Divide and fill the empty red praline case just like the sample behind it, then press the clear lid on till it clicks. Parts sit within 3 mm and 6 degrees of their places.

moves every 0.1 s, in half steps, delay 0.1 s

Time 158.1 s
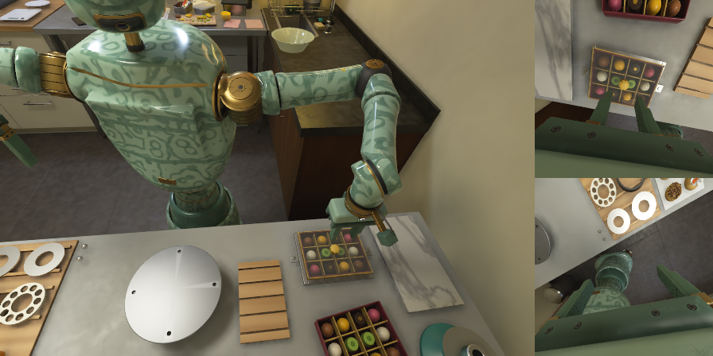C549 R367596342500600500401500515110e304553375 L550636325500600500401500487040e563572395

hold
hold
hold
hold
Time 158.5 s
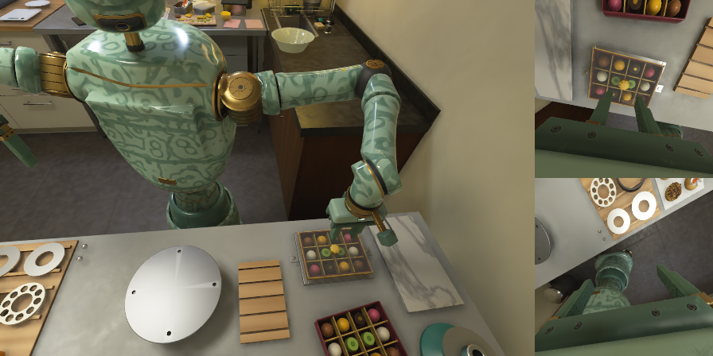C549 R367596342500600500401500515110e304553375 L550636325500600500401500487040e563572395

hold
hold
hold
hold
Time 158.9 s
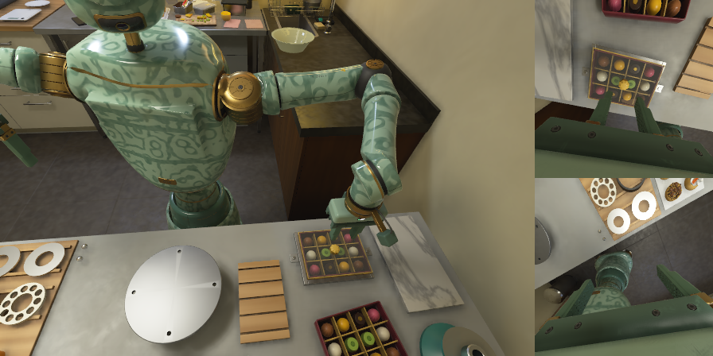C549 R367596342500600500401500515110e304553375 L550636325500600500401500487040e563572395

done
